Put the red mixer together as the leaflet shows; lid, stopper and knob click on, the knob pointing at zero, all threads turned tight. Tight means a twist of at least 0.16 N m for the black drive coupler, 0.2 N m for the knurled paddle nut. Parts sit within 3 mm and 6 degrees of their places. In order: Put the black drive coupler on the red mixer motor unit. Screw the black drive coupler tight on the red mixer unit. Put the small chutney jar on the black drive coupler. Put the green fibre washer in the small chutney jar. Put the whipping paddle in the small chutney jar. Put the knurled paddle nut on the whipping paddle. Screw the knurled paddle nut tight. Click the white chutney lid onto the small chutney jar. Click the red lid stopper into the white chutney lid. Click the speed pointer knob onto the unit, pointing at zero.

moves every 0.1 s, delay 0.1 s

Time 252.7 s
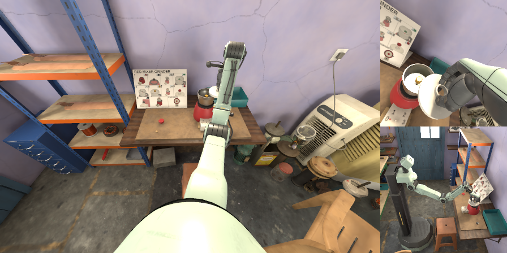C546 R539595423500600501518499598032t520530648i531581650m507581649r487551567e524600332 E500546

R464500524501497500500
R475503517501498500500
R488505509
R496506502
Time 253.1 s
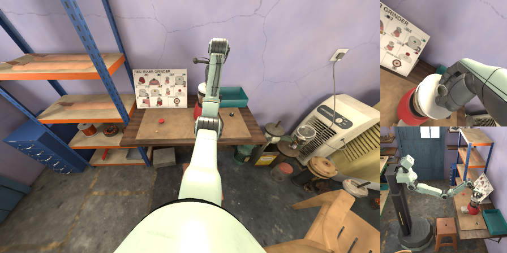C546 R525595432500600501513499599032t520530648i531581650m507581649r487551567e515594337 E500546

R500505500
R500503500
R500501500500499500500
hold
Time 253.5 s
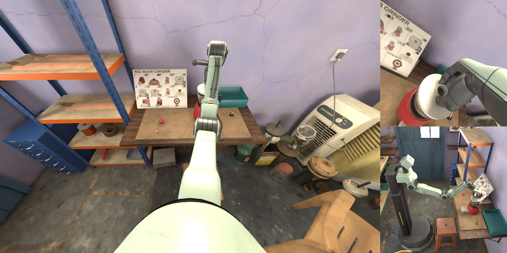C546 R525597433500600502513498599032t520530648i531581650m507581649r487551567e514596336 E500546

hold
R500508499500500501500
R500517499500500502500
R500518499t502531490i498483495m500485495r500501500
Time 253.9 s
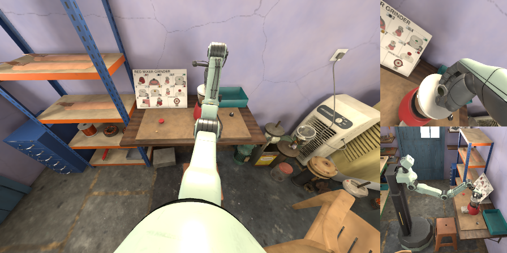C546 R525599433499600502512498599032t520530648i531581650m507581649r487551567e514596336 E500546

R500513500
hold
R500501500
R500500500
